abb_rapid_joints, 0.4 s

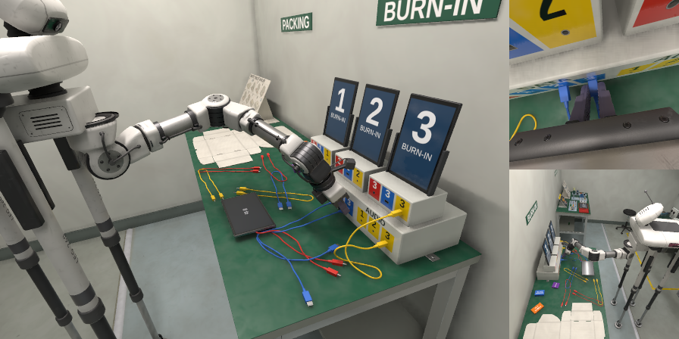R joints -25 98 104 94 -66 -67 -78, 861 -186 48, 52 1 -86, 1 -100 0, 14. Torso joints 600. Base. Camera 456 -784 546, 22 87 -45, 95 -29 -10
MoveAbsJ [-25.3,98.1,103.6,94.3,-65.9,-66.7,-78.1], vmax, fine, tool0;
g_MoveTo 13.7;
Set_torso [600.2];
Set_base [0.0,0.0,0.0];

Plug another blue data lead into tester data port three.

MoveAbsJ [-25.2,98.0,103.6,94.2,-65.9,-66.7,-78.1], vmax, fine, tool0;
g_MoveTo 23.7;
